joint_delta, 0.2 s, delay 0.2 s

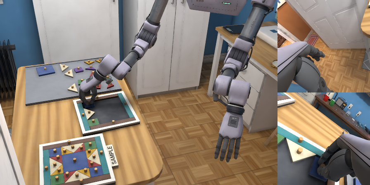R joints 3 17 82 -16 -63 62, 468 -475 36, 3 -1 -100, 58 -82 2, 5, tips 15 37 124, 21 55 126, 5 58 125, -12 41 61, -27 38 55. L joints 19 -12 81 -12 -64 2, 594 186 104, 0 0 -100, -100 0 0, 96, tips 15 12 123, 26 -105 124, 5 -106 125, -16 -106 122, -40 -102 103. Torso joints 716. Base. Camera 1466 193 894, -77 -31 -56, -38 92 1

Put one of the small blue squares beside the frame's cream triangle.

R506509486509509499495t501505499i500498499m500498499r500499501l500500500 B500500500
